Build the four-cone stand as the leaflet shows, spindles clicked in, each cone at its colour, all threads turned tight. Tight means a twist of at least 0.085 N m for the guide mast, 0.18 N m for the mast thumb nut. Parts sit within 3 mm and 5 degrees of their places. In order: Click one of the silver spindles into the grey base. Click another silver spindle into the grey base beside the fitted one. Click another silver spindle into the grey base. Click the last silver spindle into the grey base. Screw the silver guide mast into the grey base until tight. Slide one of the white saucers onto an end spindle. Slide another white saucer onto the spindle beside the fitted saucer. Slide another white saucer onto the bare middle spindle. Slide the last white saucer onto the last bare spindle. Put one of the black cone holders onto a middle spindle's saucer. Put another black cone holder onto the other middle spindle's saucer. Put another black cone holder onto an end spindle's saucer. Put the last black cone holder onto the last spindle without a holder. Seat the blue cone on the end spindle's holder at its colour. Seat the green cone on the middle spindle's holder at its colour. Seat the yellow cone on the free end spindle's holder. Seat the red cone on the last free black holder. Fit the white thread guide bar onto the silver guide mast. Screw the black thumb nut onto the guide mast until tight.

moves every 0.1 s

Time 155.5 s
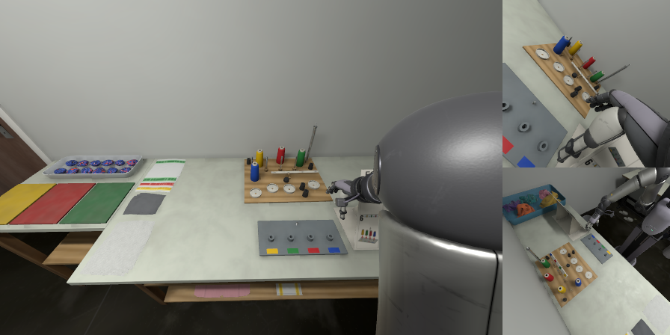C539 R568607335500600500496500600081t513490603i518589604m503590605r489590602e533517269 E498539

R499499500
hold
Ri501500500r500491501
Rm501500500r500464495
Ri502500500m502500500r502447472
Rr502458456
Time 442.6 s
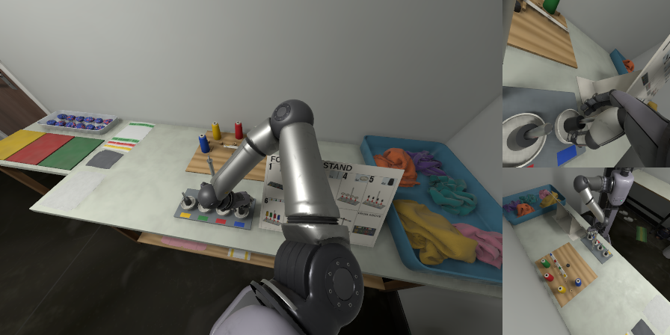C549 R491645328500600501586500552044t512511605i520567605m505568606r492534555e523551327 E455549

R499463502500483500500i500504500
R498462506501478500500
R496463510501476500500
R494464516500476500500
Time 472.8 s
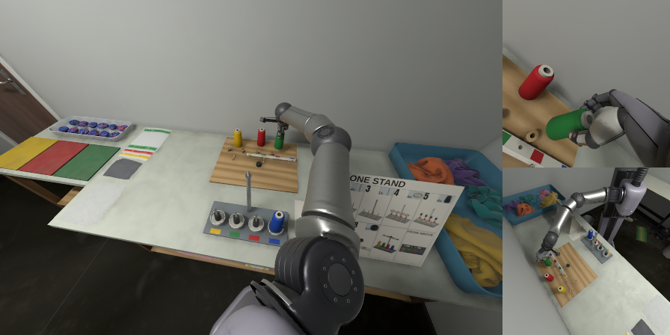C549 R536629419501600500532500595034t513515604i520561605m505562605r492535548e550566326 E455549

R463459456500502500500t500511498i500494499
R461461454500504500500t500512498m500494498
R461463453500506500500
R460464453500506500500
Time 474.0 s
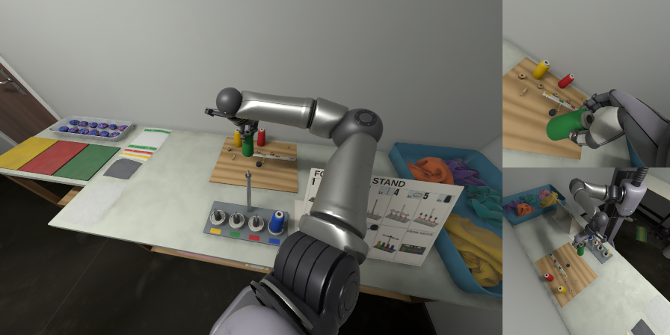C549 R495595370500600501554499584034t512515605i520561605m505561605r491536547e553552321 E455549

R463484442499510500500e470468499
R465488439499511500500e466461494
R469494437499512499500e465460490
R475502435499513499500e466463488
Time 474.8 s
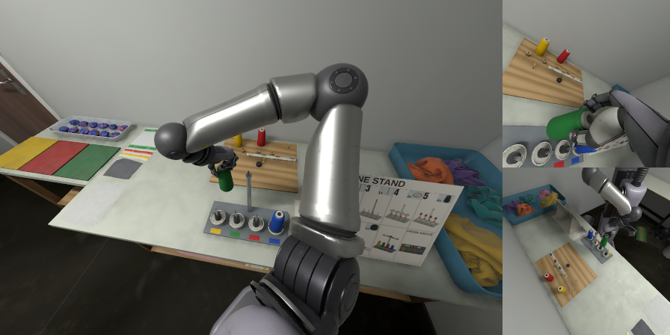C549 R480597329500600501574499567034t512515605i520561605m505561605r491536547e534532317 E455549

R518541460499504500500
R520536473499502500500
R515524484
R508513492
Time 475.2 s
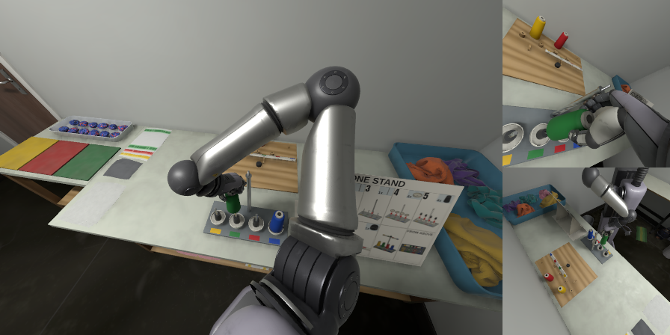C549 R486610318500600501576499565034t512515605i520561605m505561605r491536547e533534318 E455549

Rt501508499i499496500m500496499
hold
R500499499
Ri499496499
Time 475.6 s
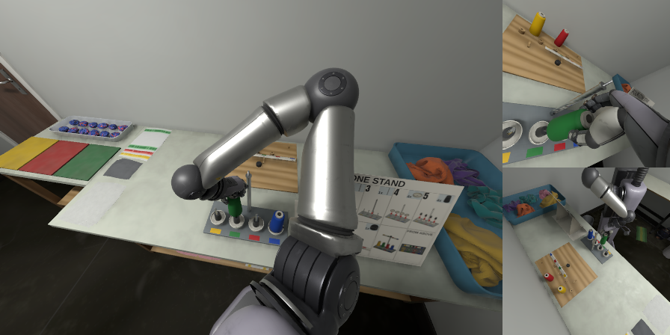C549 R487611317500600500576500565034t513515605i520561606m505562605r491536547e533534319 E455549

hold
hold
hold
R498502501
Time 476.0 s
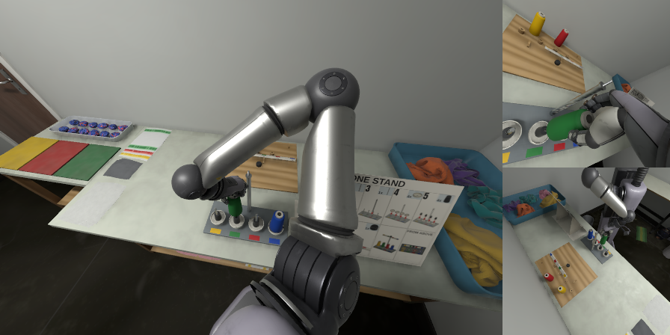C549 R487611318500600500576500565034t513515605i519561605m505562605r491536547e533534318 E455549

R497505503
R498508503
R498510501
R499516499
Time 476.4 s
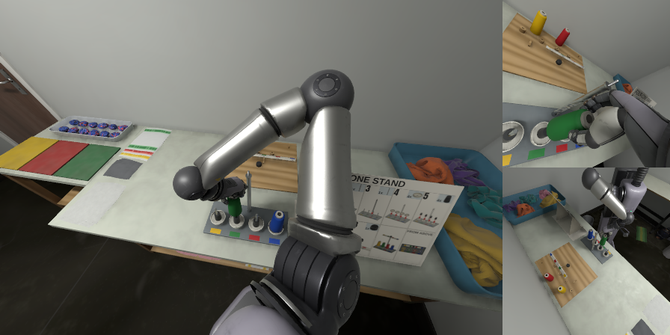C549 R486614319500600500576500565034t513515605i519561605m505562605r491536547e531535319 E455549

R499523499
R500531499t501510498i499495499
R500536499t501511498m500495499
R500535499t501512498i499494499m500494499
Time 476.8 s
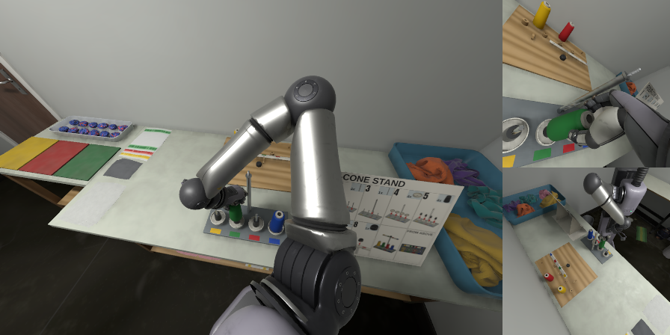C549 R486625319500600500576499565034t513515604i519561605m505562605r491536547e526538322 E455549

R500530499
R500522499t500512498
R500514499i500494499
R499507499t500508499i500496500m500496499
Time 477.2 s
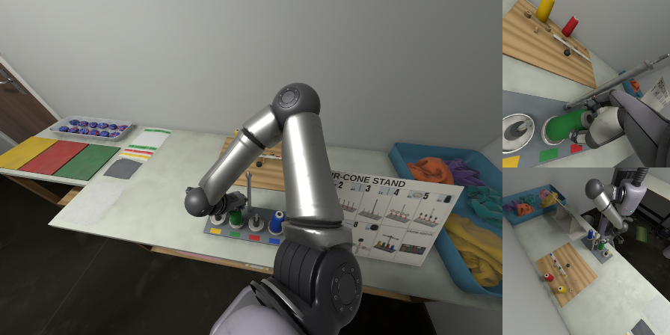C549 R486633319500600500576500565034t513515604i520561605m505562606r491536547e521542324 E455549

Rt500506499i500497499m500497499
Rt500502500i499499500m500499500
R500499499t500499500i499501500m500501500
Rt500498500i500502500m500502500
Rt500497500i500503500m500503500
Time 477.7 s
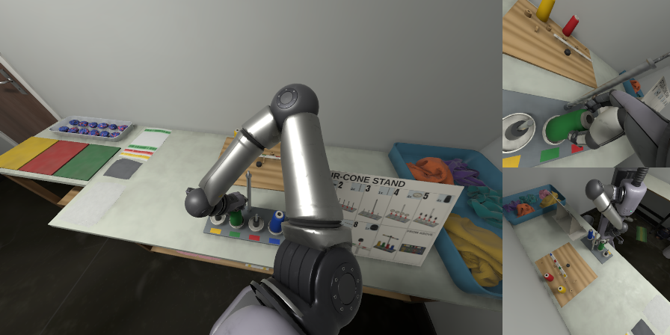C549 R486633319500600500576500565038t513513605i519563606m505563606r491536547e521542324 E455549

Rt500496500i500504500m500504500
Rt500495500i500507500m500507500r500499504
Rt500497500
Ri501503500m500503500r500499504
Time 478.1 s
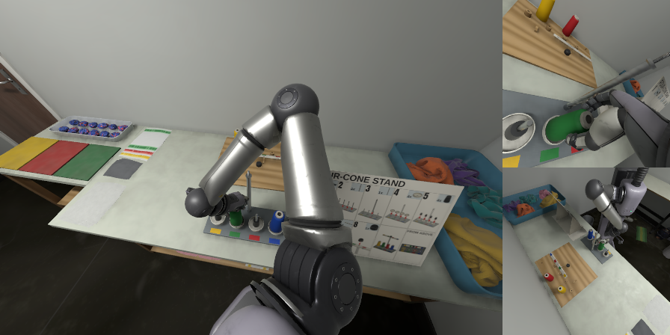C549 R486633319500600500576500565049t512508605i519570606m505570606r491535551e521542324 E455549

Rr501499504
Rr501499504
hold
hold
Rt500505500i500495500m500495500
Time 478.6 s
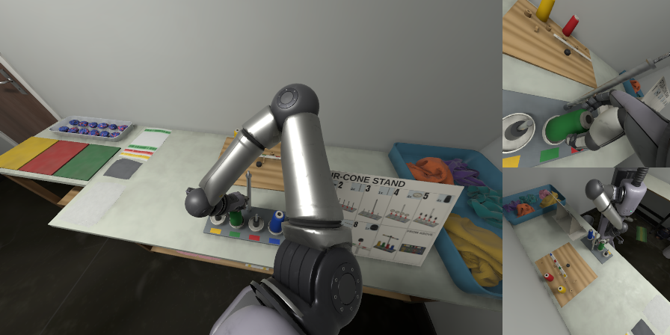C549 R486633319500600500576500565050t512508605i520570606m505570606r492534555e521542324 E455549

hold
Rt500505500i500495500m500494500
Rt500504500i500495500m500494500
Rt500504500i500494500m500494500
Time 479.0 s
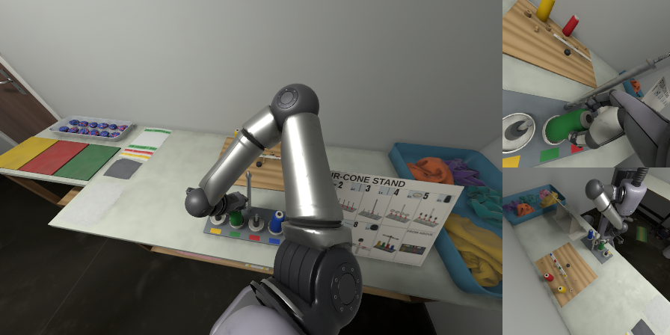C549 R486633319500600500576500565038t513513605i520564606m505563606r492534555e521542324 E455549

Rt500504500i500494500m500494500
Rt500501500i500499500m500498500
Rt500506499i499498499m500497498
Rt501511498i499496499m500496498r500500498
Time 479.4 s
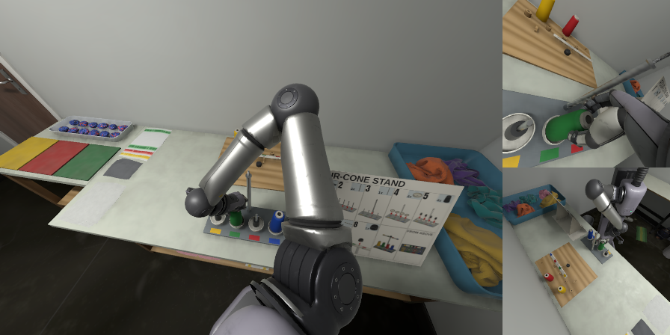C549 R486633319500600500576500565035t513514605i520561605m505561606r492534555e521542324 E455549

Rt501513498i499494499m500494498
Rr500500498
R500498499t500512498i500493499m500493498r500500498
Rr500500498
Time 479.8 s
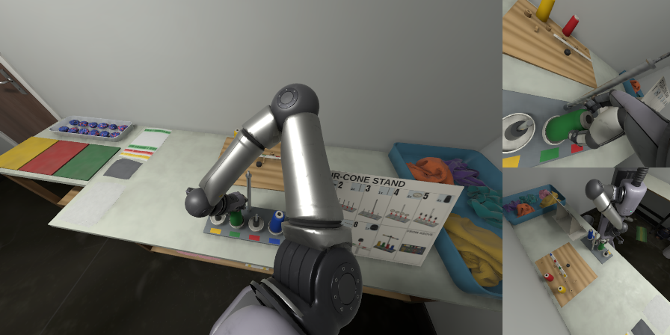C549 R486633319500600500576500565033t513515604i520560606m505561605r492534552e521542324 E455549

R501498498r500500498
R501499498
R501500499t501513498r500500498
hold
R500500499r500500498
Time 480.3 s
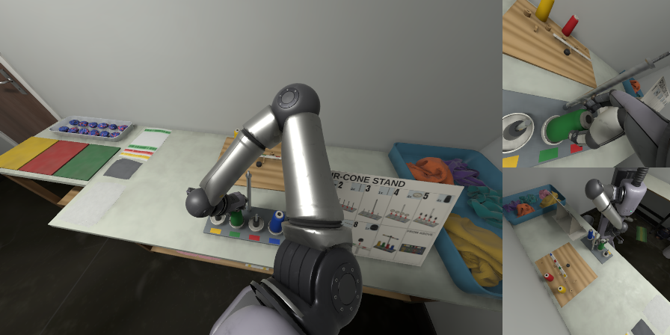C549 R487633318500600500576500565033t512514605i521560606m506561605r492534549e521542324 E455549

Rt501506499i499497499m500497499r500500499
Rt500500499i500499500m500499500r500500501
Rt500499500i500502500m500502500
Rt500498500i500503500m500503500
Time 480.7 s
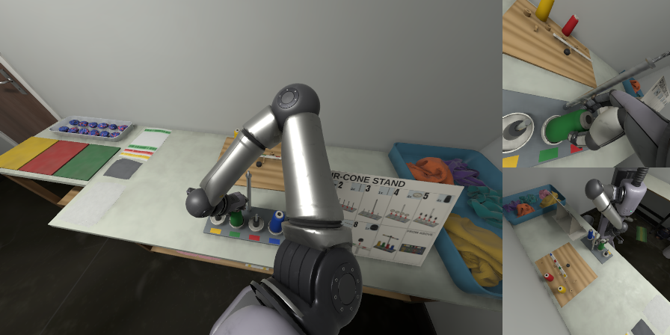C549 R487633318500600500576500565037t512512604i521561606m506562606r492534550e521542324 E455549

Rt500497500i500504500m500504500
Rt500494500i500509500m500508500r500500502
Rr500500503
Rt500499500r500500504
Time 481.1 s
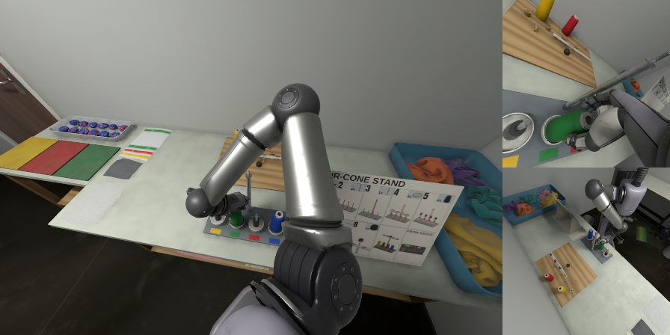C549 R487633318500600500576500565050t512507604i521570606m506570606r492534552e521542324 E455549

Ri499501500m500501500
Rr500500502
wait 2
Re506510505
Re513521510
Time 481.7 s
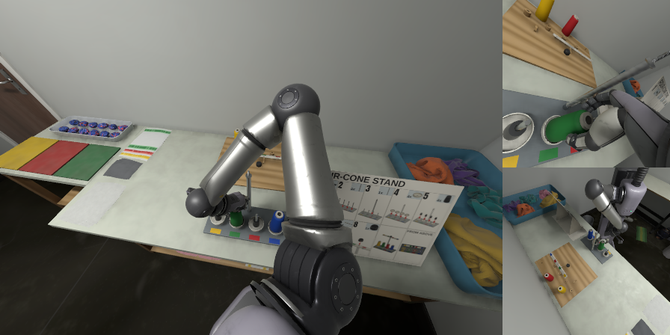C549 R487633318500600500576500565049t512509604i520570606m506570605r492534555e522543324 E455549

Re519533514
Re521538514
Re520538512
Re517537509
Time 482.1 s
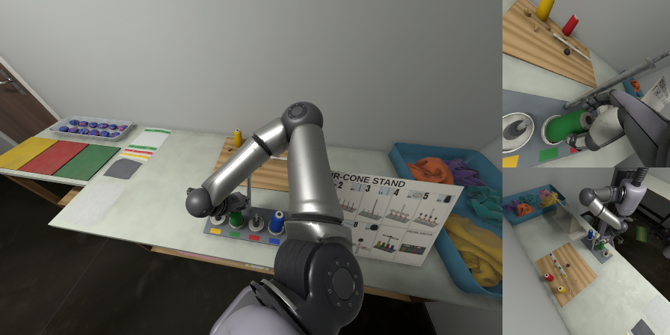C549 R487633318500600500576500565049t512509604i520570606m506570605r492534555e528555329 E455549

Re513532506
hold
hold
hold
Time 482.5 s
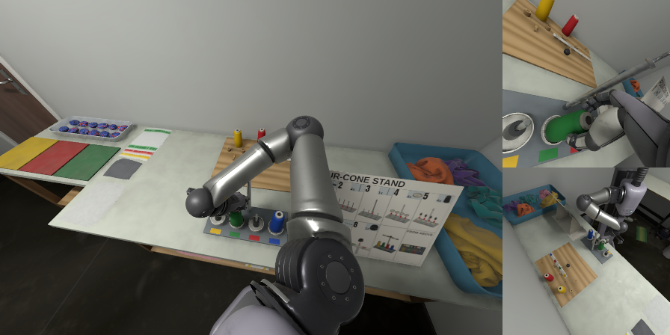C549 R487633318500600500576500565049t512509604i520570606m506570605r492534555e531563330 E455549

hold
R500488499
R499477499t500499500i500501500m500501500e504483496
R494470499500505500500e498475495
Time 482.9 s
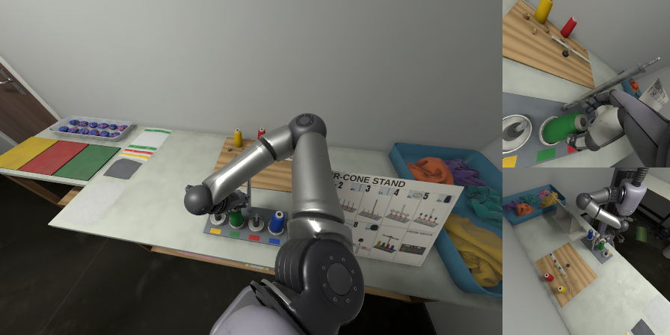C549 R487629318500600500576500565050t512508604i520570606m506570605r492534555e532561330 E455549

R487470501500510500500e489471494
R474471509500513500500e476465491
R463473520500511500500e467461487
R456477532500502500500e464463485
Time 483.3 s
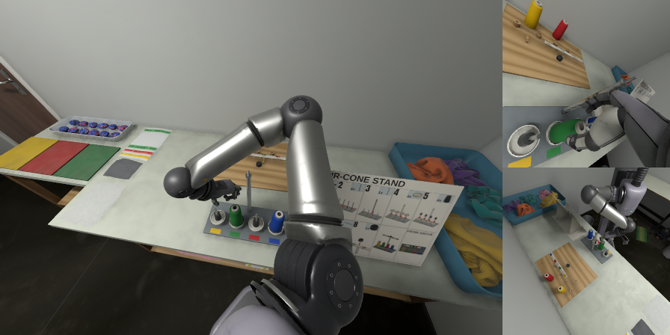C549 R478619323500600500584500554051t512508604i520571606m506571605r492534555e525549327 E455549

R455482541500492500500e469474487
R460487548500484500500e478489493
R468492553500479500500
R483495559500479500500
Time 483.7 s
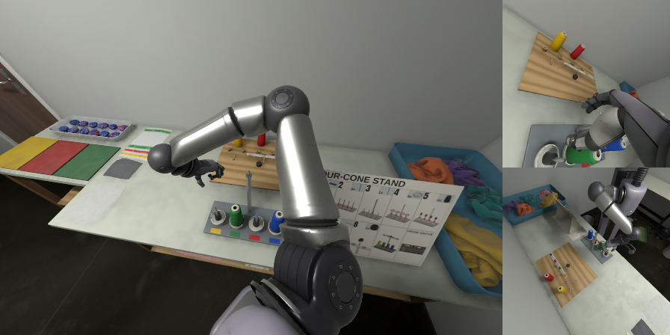C549 R464615340500600499573500568051t512508604i520571606m506571605r492534555e517543324 E455549

R499497563501481500500
R515499563501485500500
R526500561501489500500
R534501559501492500500
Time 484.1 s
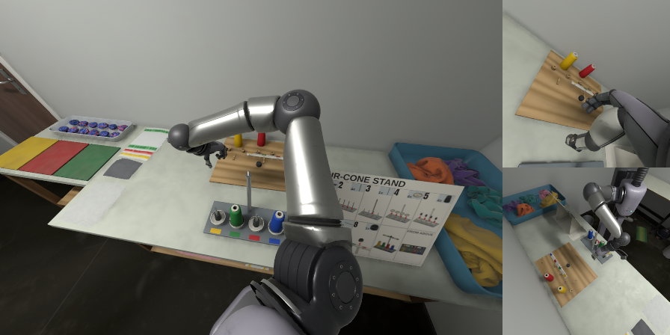C549 R469615361501600499561500580051t512508604i520571606m506571605r492534555e523546325 E455549

R538501556501494500500
R541502553501495500500
R544502551
R546502549500498500500
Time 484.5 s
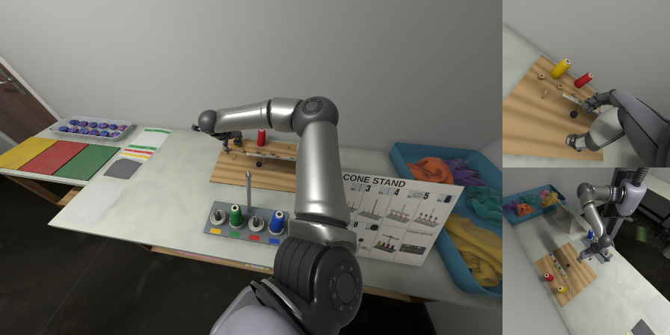C549 R483615380500600500556500583051t512508604i520571606m506571605r492534555e533550326 E455549

R547502548
R548502547501499500500
R549502547501498500500
R549502546
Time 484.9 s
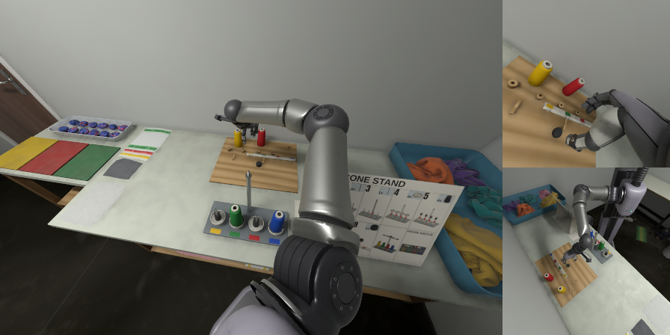C549 R500616397500600499555501584051t512508604i520571606m506571605r492534555e540554326 E455549

R549503546501497500500
R548504546501496500500
R548505546501494500500
R548506545501492500500
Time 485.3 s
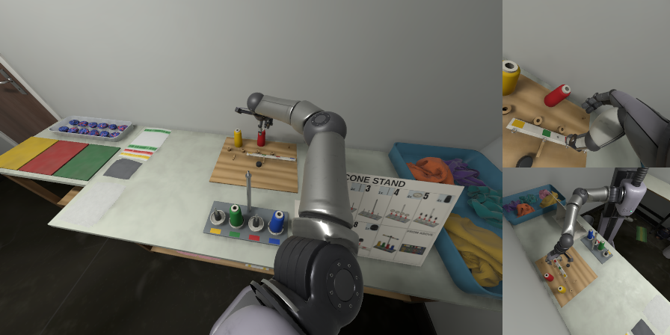C549 R517618414500600499550501587051t512508604i520571606m506571605r492534555e541558327 E455549

R546507542501489500500
R538508534501486500500
R528509524501485500500
R516506513501489499500
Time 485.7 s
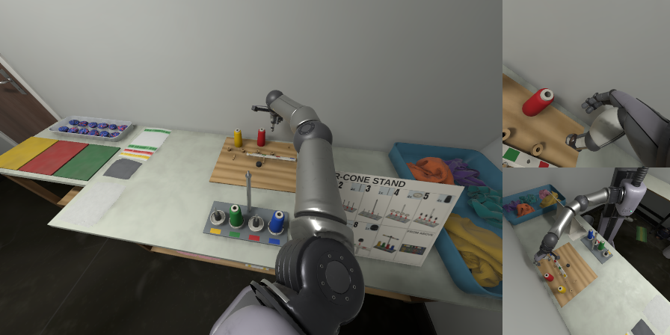C549 R530622425500600499536501593051t512508604i520571606m506571605r492534555e537566330 E455549

hold
hold
R500499498
hold
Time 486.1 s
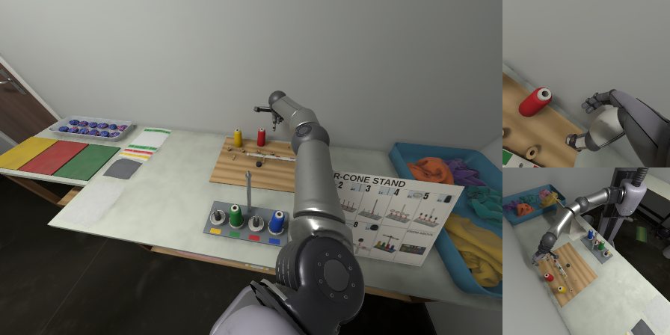C549 R531622426501600500533500594051t512508604i520571606m506571605r492534555e536568330 E455549

hold
B503502500
B511508500
B522516500
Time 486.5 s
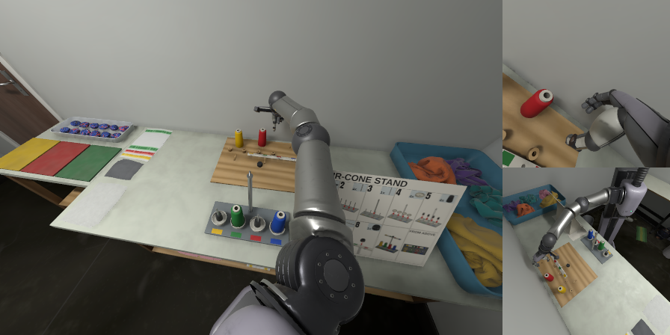C549 R530622426500600500533500594051t512508604i520571606m506571605r492534555e536568330 E455549

B534523501
B542529501
B547533500
B549534500
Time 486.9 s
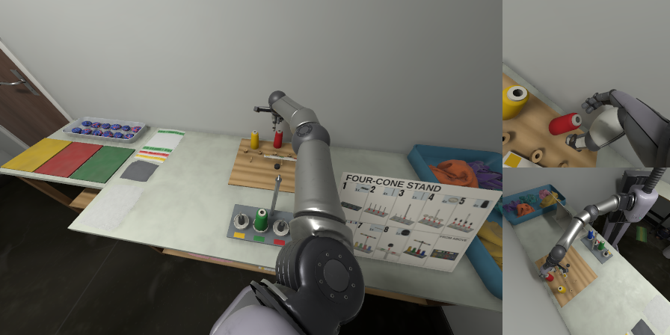C549 R531622426501600500533500594051t512508604i520571606m506571605r492534555e540568329 E455549

B547532501
B541529501
B534524500
B524517500
